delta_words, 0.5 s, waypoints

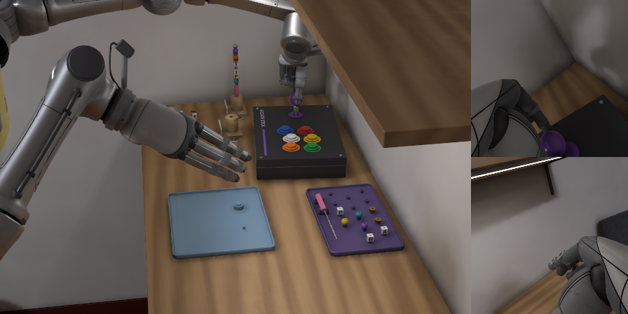R -47 558 1082, 56 66 50, 68 -2 -74, 104, tips 9 -10 133, 25 112 135, 7 113 135, -11 113 131. L 137 810 1848, 0 100 0, 9 0 -100, 16, tips 15 -27 134, 16 -72 135, 7 -47 75, -11 -43 67. Base. Camera 1680, -1 47 88, 100 2 0

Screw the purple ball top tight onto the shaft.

R away 1 tipaway 0 L left 1 up 1 near 1 cw 60 close 15t500490498i502511497m500500494r500499495 B500500500
